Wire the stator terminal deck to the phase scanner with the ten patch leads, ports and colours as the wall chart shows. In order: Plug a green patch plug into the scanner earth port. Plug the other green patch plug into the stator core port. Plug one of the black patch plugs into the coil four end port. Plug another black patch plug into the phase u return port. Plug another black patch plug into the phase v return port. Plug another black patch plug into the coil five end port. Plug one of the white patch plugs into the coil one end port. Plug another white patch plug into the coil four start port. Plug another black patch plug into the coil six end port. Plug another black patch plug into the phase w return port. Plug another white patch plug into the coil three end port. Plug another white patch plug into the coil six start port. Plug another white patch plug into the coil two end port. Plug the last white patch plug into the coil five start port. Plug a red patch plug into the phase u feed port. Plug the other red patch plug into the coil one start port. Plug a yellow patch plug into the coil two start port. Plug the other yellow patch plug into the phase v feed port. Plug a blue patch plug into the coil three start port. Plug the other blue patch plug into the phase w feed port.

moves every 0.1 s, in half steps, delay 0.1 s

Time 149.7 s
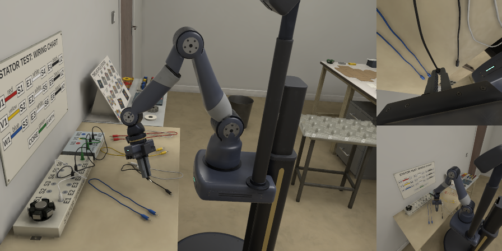C525 R469679517526592471563506577009e503557545

R410458533545486551500
R404458533543490552500
R396458535541492554500
R396462535535492554500
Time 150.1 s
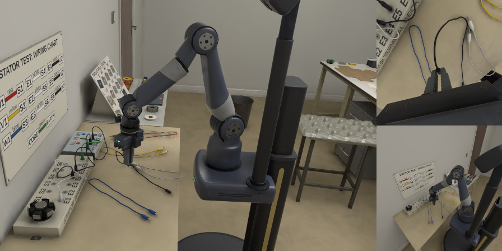C525 R452670523495600502554501584010e512553542

R394468535529492552500
R394480537523492548500
R398494541520492542500
R402510541516492534500
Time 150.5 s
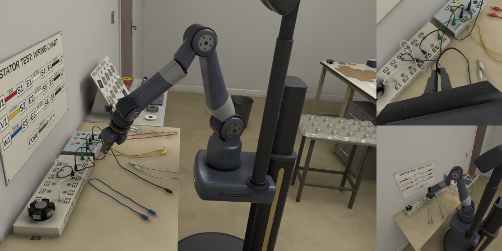C525 R426662531453585525548500588010e510554540

R408528541514494526500
R426546537510498516500
R442556531
R466554522
